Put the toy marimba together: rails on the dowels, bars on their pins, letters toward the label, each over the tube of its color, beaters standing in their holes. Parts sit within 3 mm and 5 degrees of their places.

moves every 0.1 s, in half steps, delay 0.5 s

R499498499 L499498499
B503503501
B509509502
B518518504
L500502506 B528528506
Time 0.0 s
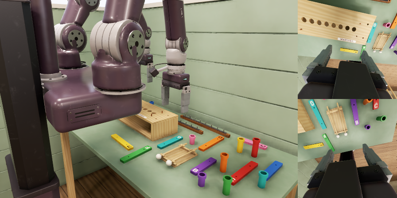C517 R522571446500600499559499419094e506448425 L492563534500600500559500419094e461452502

B535535508
B540541510
R500500503 B543544511
B544545511
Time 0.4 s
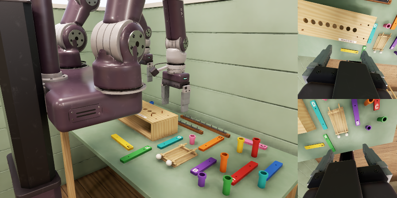C517 R523570451500600500559500420094e507448431 L492562538500600501559500419094e461452508

B543544510
B540540509
B535535508
B528528507
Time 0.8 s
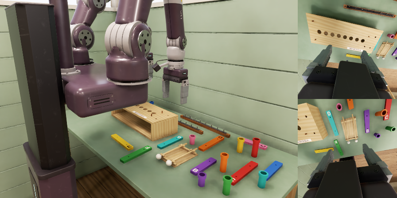C517 R526571482500600499562499422094e510449456 L492563568500600500562500421094e462452532

B520520505
B510511503
hold
hold
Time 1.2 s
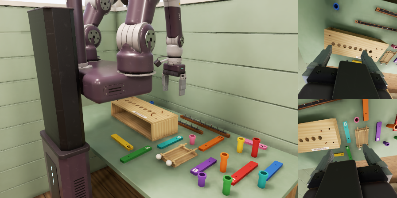C517 R527571505500600499564499423094e512448483 L491563591500600500564499423094e462452556

hold
hold
hold
hold
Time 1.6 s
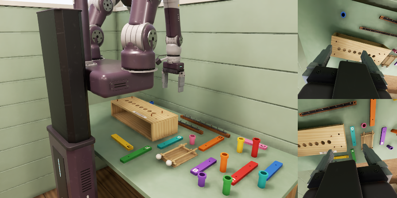C517 R527571513500600499565499424094e513448491 L490563598500600500564500424094e462451564

hold
hold
hold
L500500500500500500460
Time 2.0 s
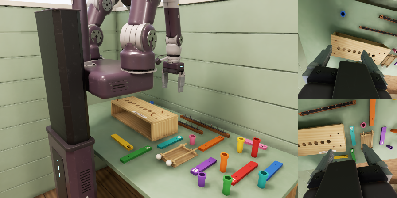C517 R527571513500600499565499424094e513449491 L491563598500600500564500424094e462452564

L504510507500498500460
L508526517500496500471
L515548533500494500500
L522566546500490500500
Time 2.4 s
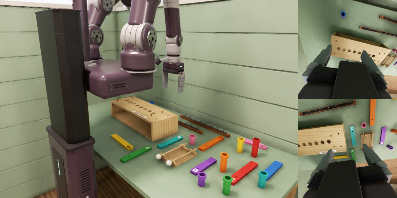C517 R527571513500600499565499424094e513448491 L491563598500600500564500424094e462452564

L526578553501488499500
L528584556501488499500
L527584554503488500500
L526586553503488500500
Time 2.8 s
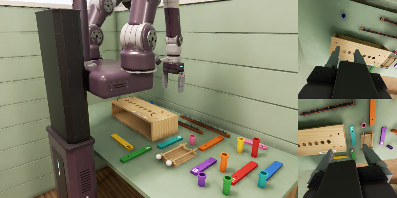C517 R527571513500600499565499424094e513448491 L493571604500600499567500426048e465457569

L523588550503488497500
L522590543503490497500
L514588526
L505582511
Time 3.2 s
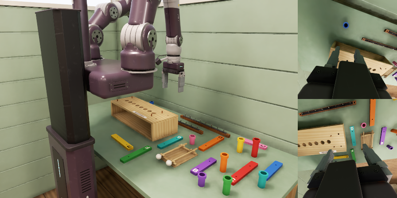C517 R527571513500600499565499424094e513448491 L499589616499600499574500432048e471476579

L501562501
L500540497
L500518497
L500504497501498499500
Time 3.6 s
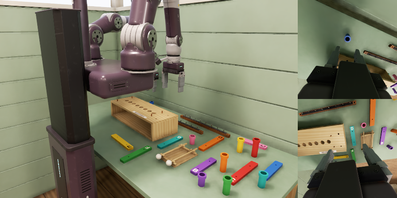C517 R527571513500600499565499424094e513448491 L503606623500600499577500436048e474498586

hold
L499498499
L499498499
hold
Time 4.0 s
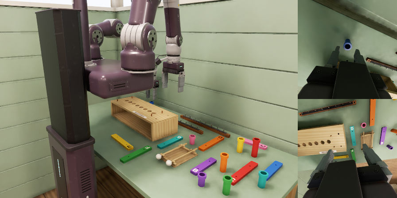C517 R527571513500600499565499424094e513448491 L503616624500600500577500437048e474507586

L500496497
hold
L499496496
hold
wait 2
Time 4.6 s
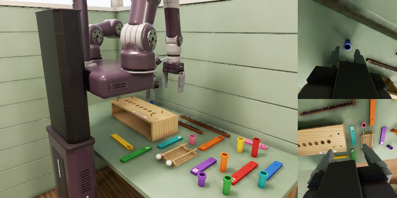C517 R527571513500600499565499424094e513448491 L503616624500600500578500437048e474507586

L501512501
L504526504501500501500
L503530503
L500528500
L499516499
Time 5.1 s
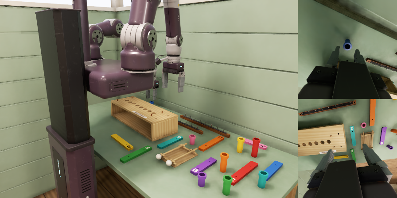C517 R527571513500600499565499424094e513448491 L503616624500600500578500437048e474507586

L500504497
hold
L500498497500502500460
L499498499500502500460
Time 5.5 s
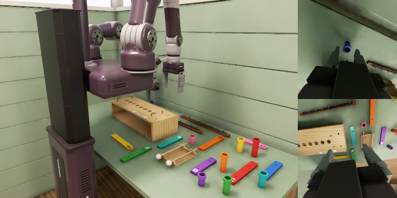C517 R527571513500600499565499424094e513448491 L503622624500600500578500437048e475514586

L499498499500500500470
hold
hold
hold
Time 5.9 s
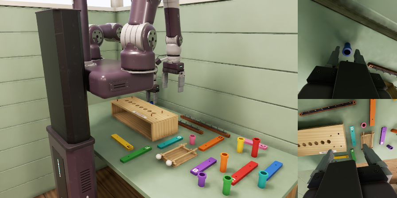C517 R527571513500600499565499424094e513448491 L503623624500600500577500437030e475515586

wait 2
R509498486500500500460 L499488499
R519498471500500500460 L500474497500498500500
R537498449500500500460 L500454494500494500500
R551500429500500500486 L497436489500486500500
R560500418 L496420473500476500500
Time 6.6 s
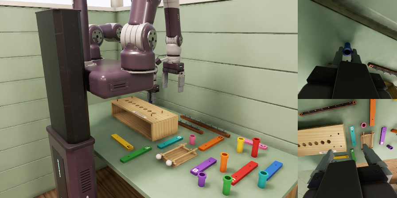C517 R527571513500600499565499424094e513448491 L503623624500600500577500437030e475515586

R563500412 L494414453499468501500
R564498411 L490424435499460501500
R564498411 L486440419499456501500
R564498414499500496500 L485454406497454500500
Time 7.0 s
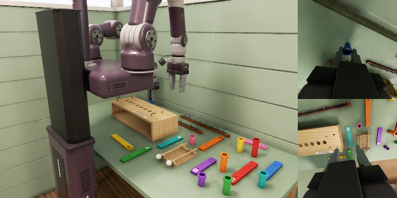C517 R535571503499600499565500424047e518448485 L503615624500600500581500441030e475506586

R564498414 L485466401497454500500
R564498414 L484474399499454501500
R563500412 L483478398499454501500
R564500414 L484478396497454500500
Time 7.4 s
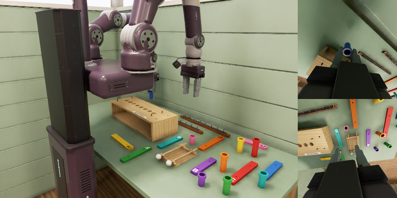C517 R548571485498600500565501424047e528447473 L502599611500600501594500466030e475485580

R564498414 L484478396497454500500
R564498414 L484478399497454500500
R564498414 L484478399497454500500
R563498415 L483480398497454500500
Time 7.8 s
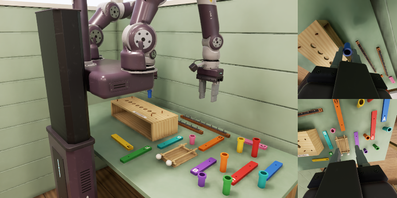C517 R564571465499600501565501424047e535449461 L499593587500600501600500504030e477473569

R563498415 L483486401499456501500
R563498415 L485504418499462501500
R563498415 L487522437497472500500
R561498419 L492532466499484499500
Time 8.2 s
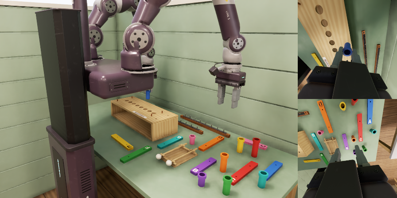C517 R576571449499600501565501424047e542453450 L496588569500600501594500533030e478465557

R557496426 L496530490
R541496444 L497516500
R524498464
R510498482 L497500500
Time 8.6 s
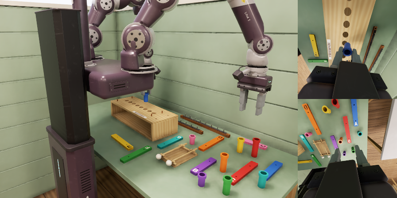C517 R592571428499600501564501424047e548459440 L494590550500600500581500558030e482463546

L497500500
hold
hold
hold
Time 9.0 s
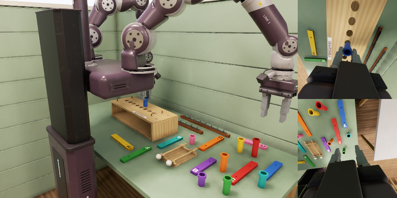C517 R600571418499600500564501424047e552465433 L494593549500600500580500560030e484467546

hold
R494494500 L496500501
hold
R496496501
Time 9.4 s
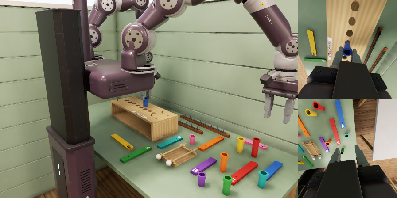C517 R600571418500600500564500424047e552465433 L494593549500600500580500559030e484467546

hold
hold
L496504501
L496512501
L496514501
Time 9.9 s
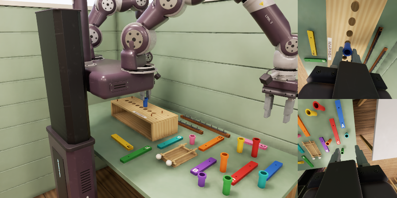C517 R600570418500600500564500424047e552465433 L493594550500600500580500559030e484467546

L496514501
L497512500
L497510500
L497508500
L497508500
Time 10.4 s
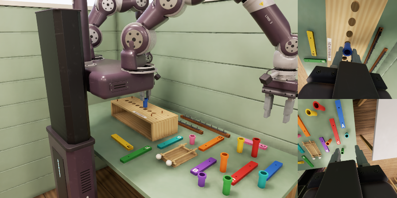C517 R600570418500600500564500424047e552465433 L493595550500600500580500559030e485469547

L497514500
Re500500500 L497520500e497522500
Re500500500 L497528500e496530498
Re500500500 L497532500e497534500
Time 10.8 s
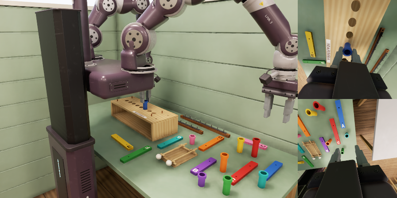C517 R600570418500600500564500424047e552465433 L493598550500600500580500559030e485472547

Re501498499 L497528500e500528500
Re503498500 L497518500e500518500
Le503508500
hold
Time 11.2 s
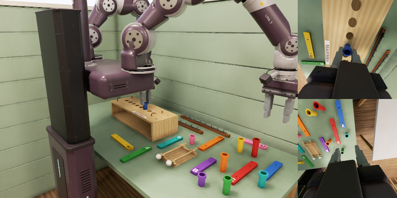C517 R600570418500600500564500424047e552465433 L493602550500600500580500559030e485477547

hold
hold
Re500500500 L499498501500500500510e492502497
L499500501500500500508
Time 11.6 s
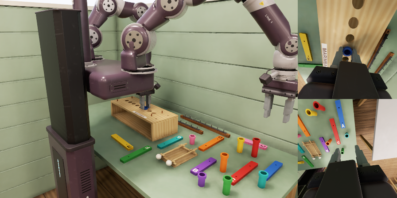C517 R600570418500600500564500424047e552464433 L493608550500600500580500559030e485481547

L497498500
hold
R497504500500498500500 L497492500
R497516500500496500500 L497482500
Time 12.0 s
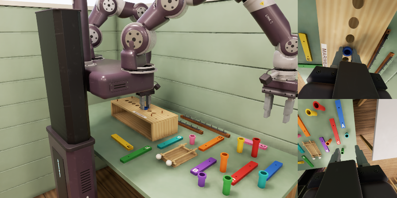C517 R600570418500600500564500424047e552464433 L493608550500600500580500559034e484481547

R494538500500492500500e506512497 L484474507e503474511
R493562498501488499500e520544492 L459474517e495472527
R493582498500486500500e524560491 L433474525e478472540
R492592500499484499500e527566491 L414472532
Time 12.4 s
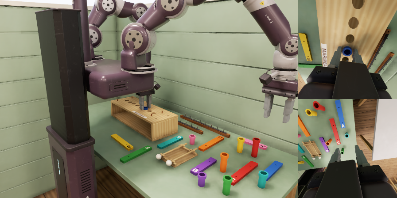C517 R600571418500600500565500424047e552464433 L493607550500600500580500559038e484481546

R493592501499484499500 L407468536
R493594498499486499500 L403468537
R493588498500490497500 L403468537
R497578500500496497500 L403468534
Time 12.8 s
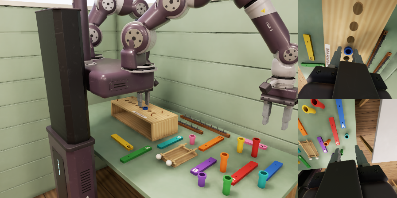C517 R599584417499600500571501429047e556473431 L485602553500600500580500559038e481475551

R499562499 L404468536
R497542500 L403468537
R497522500 L403468537
R497508500 L403468537
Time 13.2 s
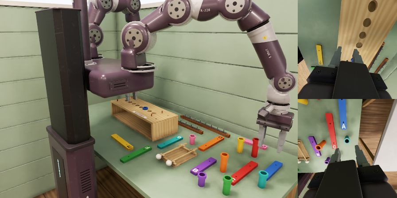C517 R598602417499600500577501436047e561489429 L468595560501600500580499559038e466468563

L406470537
L406470537
L407468536
L406468537
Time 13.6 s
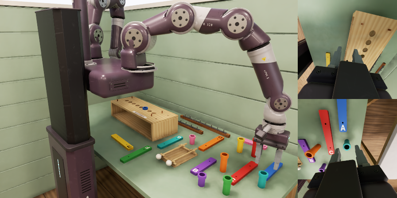C517 R598615417499600500578501437047e563498429 L445588569501600500580499559038e444461571

L409470537
L410470536
L420472532
L443482521
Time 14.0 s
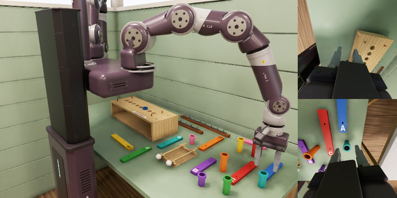C517 R598615417500600500578500437047e563498429 L427582576500600500580500559038e425454569

L467490512
hold
L496498501
hold
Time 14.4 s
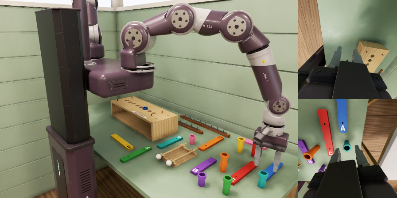C517 R598615417500600500578500437047e563498429 L407574584501600500580499559038e412450566

L497500500
hold
R497500500
R494512497
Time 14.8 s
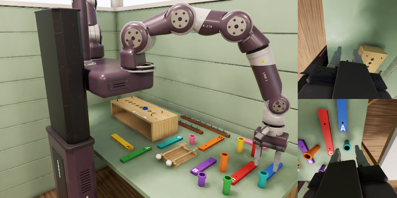C517 R598615417500600500578500437047e563498429 L403573585500600500580500559038e410450565

R490526496
R492534497
R496530498
R497518500
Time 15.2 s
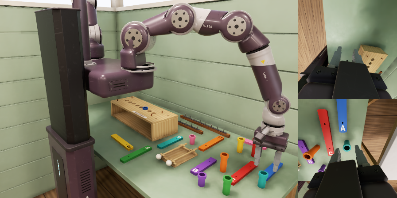C517 R598615417500600500578500437047e563498429 L403573585500600500580500559038e410450565

hold
hold
R499498499499500499460
R499498499500500500460
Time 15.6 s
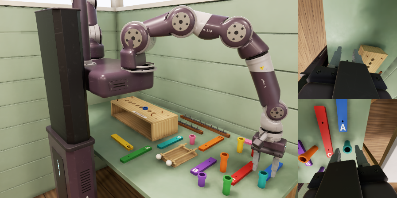C517 R597622417500600500578500437047e563504428 L403573585500600500580500559038e410450565

R500498500500500500460
R500498500500500500490
R499498501500500500490
R497498500500500500490
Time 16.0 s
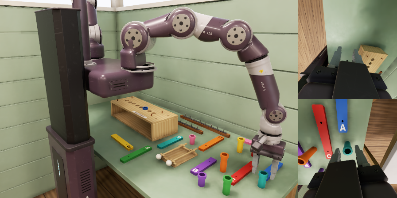C517 R597622417500600500578500437042e563505428 L403573585500600500580500559038e410450565

hold
hold
hold
hold
hold
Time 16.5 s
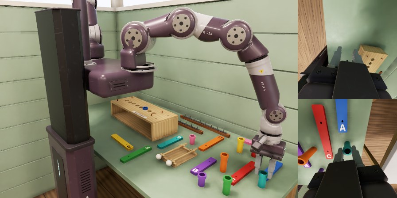C517 R597622417500600500578500437029e563505428 L403573585500600500580500559038e410450565

hold
R500488500
R499476501
R496452504500496500500
R490430510500490500500
R478418526500486500500
R462418547501482501500
R446436565500478503500
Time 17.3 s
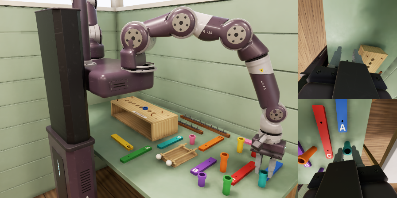C517 R597620417500600500578500437029e563502428 L403573585500600500580500559038e410450565

R434456579500476503500
R430476586501476501500
R429488587501476501500
R427492589501476501500
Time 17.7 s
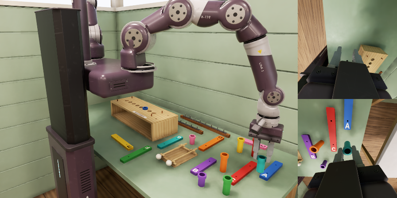C517 R591602424501600500585499447029e560485432 L403573585500600500580500559038e410450565

R429492590501476501500
R430492589501478501500
R429492587501478501500
R429492587501476501500e459490575 Le499500501
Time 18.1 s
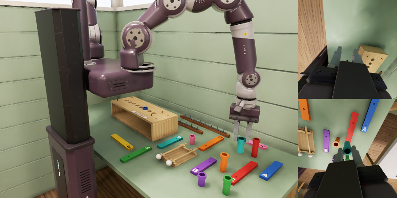C517 R578598440501600499592499460029e556474444 L403573585500600500580500559038e410450565

R429492587501476501500e439492575 Le497500503
R429490590501478501500
R431488590501478501500
R431490590501476501500
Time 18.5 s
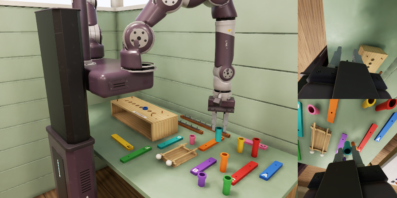C517 R561596461501600500598499479029e552470458 L403573585500600500580500559038e410450565

R434490590501476501500
R434488590501478501500
R433488592501478501500 Le503502494
R433488592501476501500
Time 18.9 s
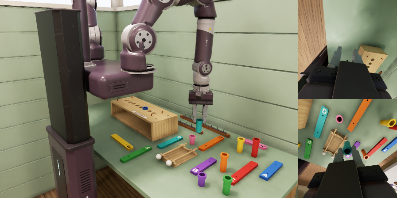C517 R548595478501600500600499493029e541468475 L402573585500600500580500559038e410449565

R434488593503476503500
R434488593503478503500
R434488590501478501500e440490568 Le501500499
R447490572501482501500
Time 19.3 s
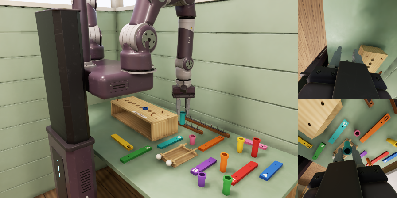C517 R533594496501600500599499510029e527467492 L402573585500600500580500559038e410450565

R465492553501488501500
R474492542503490500500
R472492538503490500500
R466494543500490500500
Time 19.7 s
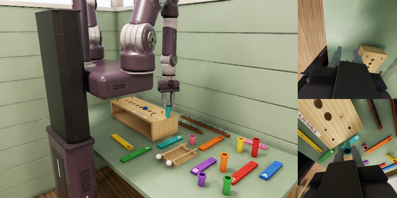C517 R517592517501600500596499528029e514465508 L402573585500600500580500559038e411450564

R450494561500486500500
R437492579500480500500
R430490586500478500500
R429492585501478501500
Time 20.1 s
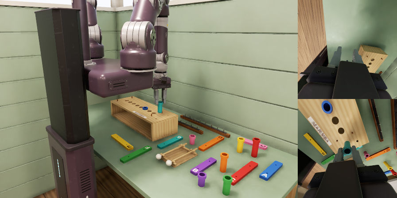C517 R511591526500600501593500535029e507465513 L403573585500600500580500559038e411450564

R430494583503478503500
R437498576503480503500
R459510550501486501500
R480522522501492501500
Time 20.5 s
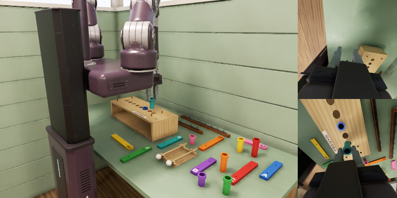C517 R499590541501600500588499547029e496466518 L402573585500600500580500559038e411450565

R493516507
hold
hold
hold
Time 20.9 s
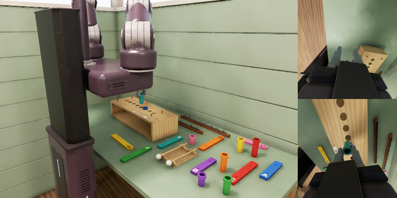C517 R487590556501600500581499558029e487471522 L402573585500600500580500559038e411450564

hold
hold
R502500496
R503500494
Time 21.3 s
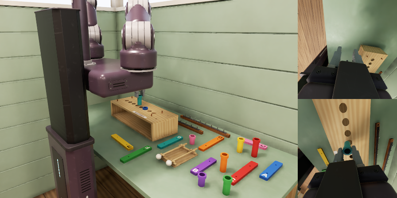C517 R486592557500600501580499560029e486474523 L402573585500600500580500559038e411450564

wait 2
R501500499
R506504500
R507510502
R510512502
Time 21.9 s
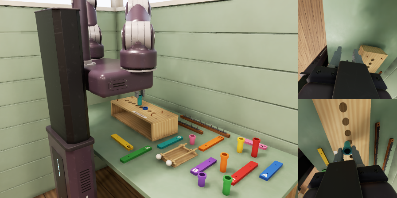C517 R486593557500600501580499560029e486474523 L402573585500600500580500559038e411450564

R510512502
R506506500
hold
hold
